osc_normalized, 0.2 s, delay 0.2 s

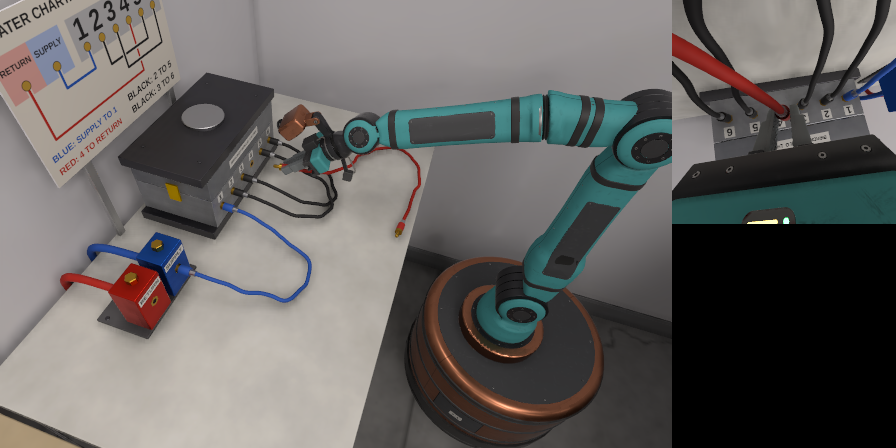R 730 -232 99, 79 -18 -59, 23 97 0, 17. Camera 741 577 821, -12 -64 -76, -99 11 6

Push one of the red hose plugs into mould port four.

[0.115, -0.053, -0.084, -0.003, -0.006, -0.087, 1.00]
